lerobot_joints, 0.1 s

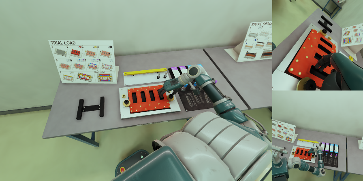R joints -26 47 30 103 88 -82 -73, 331 -396 941, 1 0 -100, 47 88 0, 58, tips 9 9 124, 23 82 125, 6 82 125, -9 40 66, -21 39 60. Torso joints 832. Base. Head -30 56. Camera 116 -42 1540, 48 -27 -83, -50 -87 0
{"j1.pos": -26.1, "j2.pos": 47.3, "j3.pos": 29.8, "j4.pos": 102.8, "j5.pos": 87.6, "j6.pos": -82.5, "j7.pos": -72.6, "grip.pos": 60, "thumb_x.pos": 9.0, "thumb_y.pos": 9.1, "thumb_z.pos": 124.2, "index_x.pos": 23.5, "index_y.pos": 81.8, "index_z.pos": 125.3, "middle_x.pos": 6.0, "middle_y.pos": 82.3, "middle_z.pos": 125.3, "ring_x.pos": -9.5, "ring_y.pos": 40.1, "ring_z.pos": 66.2, "little_x.pos": -21.5, "little_y.pos": 39.4, "little_z.pos": 59.6, "t1.pos": 831.5, "forward.pos": 0.0, "left.pos": 0.0, "turn_left.pos": 0.0, "pan.pos": -29.9, "tilt.pos": 56.1}

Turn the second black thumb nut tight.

{"j1.pos": -27.8, "j2.pos": 46.7, "j3.pos": 30.3, "j4.pos": 104.6, "j5.pos": 87.8, "j6.pos": -83.2, "j7.pos": -72.9, "grip.pos": 68, "thumb_x.pos": 22.0, "thumb_y.pos": 2.1, "thumb_z.pos": 124.2, "index_x.pos": 23.5, "index_y.pos": 82.0, "index_z.pos": 125.3, "middle_x.pos": 5.9, "middle_y.pos": 82.2, "middle_z.pos": 125.3, "ring_x.pos": -9.5, "ring_y.pos": 39.5, "ring_z.pos": 66.1, "little_x.pos": -21.5, "little_y.pos": 38.7, "little_z.pos": 59.8, "t1.pos": 831.5, "forward.pos": -0.2, "left.pos": -0.2, "turn_left.pos": -0.1, "pan.pos": -29.7, "tilt.pos": 56.0}
